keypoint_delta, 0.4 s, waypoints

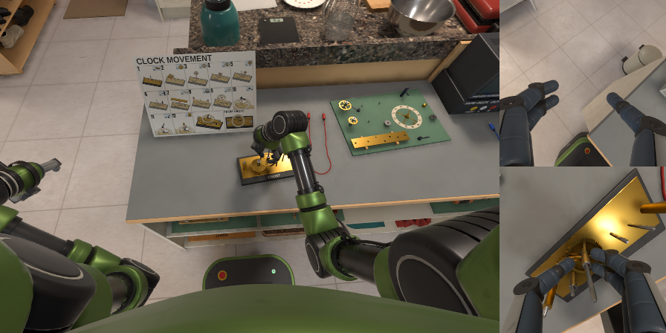R 64 763 421, 8 100 -3, 90 -8 -43, 22, tips 0 -20 145, 12 19 146, -12 19 147. L -559 587 254, -41 84 36, 66 0 75, 67, tips 0 43 145, 12 -41 147, -12 -41 147. Base. Camera 823, 0 90 45, 100 0 0

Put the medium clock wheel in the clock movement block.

R500480500496501502504500498i500500500m500500500 L500500500497500497503500504t500500500i500500500m500500500 B500500500
